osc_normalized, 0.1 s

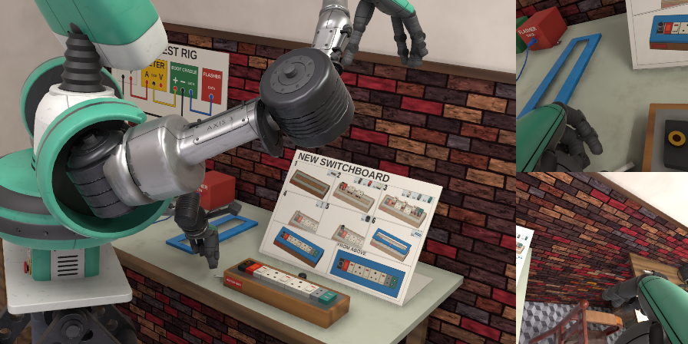R 475 -147 606, 0 0 -100, 100 0 0, 96, tips 15 -12 123, 21 106 124, 4 106 125, -13 107 122, -28 104 102. L 359 280 36, 23 -9 -97, -39 -92 0, 8, tips 17 -30 106, 18 -64 108, 6 -43 74, -10 -40 66, -22 -39 59. Base. Camera -129 -1068 744, 38 87 -31, 92 -38 6

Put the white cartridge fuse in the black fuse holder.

[0.000, 0.000, 0.000, 0.000, 0.000, 0.000, -1.00, 0.000, 0.000, 0.000, 0.000, 0.000, 0.000, 0.000, 0.000, 0.000, 0.000, 0.000, 0.000, 0.000, 0.000, 0.000, 0.000, 0.001, -0.003, 0.000, 0.000, 0.000, 0.82, 0.000, 0.000, 0.006, 0.000, 0.000, 0.000, 0.000, 0.000, 0.000, 0.000, 0.000, 0.000, 0.000, 0.000, 0.000, 0.000, 0.000, 0.000]
